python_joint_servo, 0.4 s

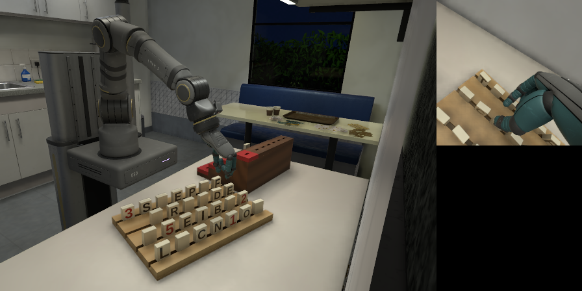R joints 47 22 39 103 -11 34 14, 522 -59 981, -15 22 -96, 95 -24 -20, 10, tips 12 24 104, 13 55 105, 6 37 62. Torso joints 551. Base. Camera 842 -627 1274, -48 81 -32, 85 52 4
arm.servo_j([0.812, 0.379, 0.689, 1.804, -0.196, 0.586, 0.248])
arm.gripper.move(0.010)
arm.move_thumb(0.012, 0.024, 0.104)
arm.move_index(0.013, 0.055, 0.105)
arm.move_middle(0.006, 0.037, 0.062)
torso.move(0.551)
base.move(0.000, 0.000, 0.000)

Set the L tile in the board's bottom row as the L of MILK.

arm.servo_j([1.054, 0.563, 0.675, 1.708, -0.157, 0.461, -0.070])
arm.move_thumb(0.012, 0.023, 0.104)
